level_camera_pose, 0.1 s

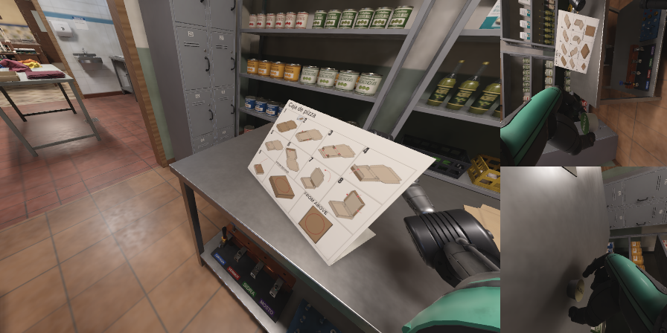R 427 380 645, 41 79 45, -74 1 67, 38, tips 15 10 124, 15 83 125, 6 44 74, -10 40 66, -21 39 60. L -459 113 115, -18 79 59, -95 0 -30, 19, tips 15 -23 124, 15 -69 126, 6 -45 63, -10 -43 56, -22 -41 51. Base. Head -20 25. Camera 1255, 4 58 82, 100 -6 0
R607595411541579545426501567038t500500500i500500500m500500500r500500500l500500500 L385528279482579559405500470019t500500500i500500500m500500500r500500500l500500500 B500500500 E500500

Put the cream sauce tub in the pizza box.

R607596411541579545426501567024t500512500i500489500m500501500l501500500 L385528279482579559405500470003t501487497i501513497
